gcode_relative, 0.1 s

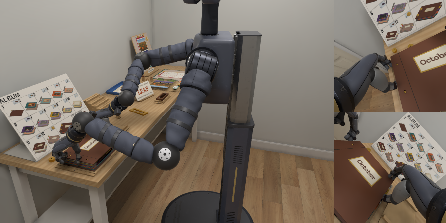R 542 125 856, 23 2 -97, 96 16 23, 56, tips 15 11 125, 23 82 125, 6 83 125, -10 40 66, -21 39 60. L 566 344 847, -1 -10 -99, -100 5 1, 48, tips 15 -15 124, 24 -78 125, 6 -79 125, -10 -40 66, -21 -39 60. Base. Camera 49 1151 1436, 14 -91 -40, -99 -15 -1

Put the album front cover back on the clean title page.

T1 G91 G1 X-0.1 Y-0.2 Z-1.2 A0.0 B0.0 C0.0 S40.8
T2 G91 G1 X0.0 Y0.1 Z-0.8 A0.0 B0.0 C0.0 S48.7
T2 M100 (index) -0.5 0.1 1.0
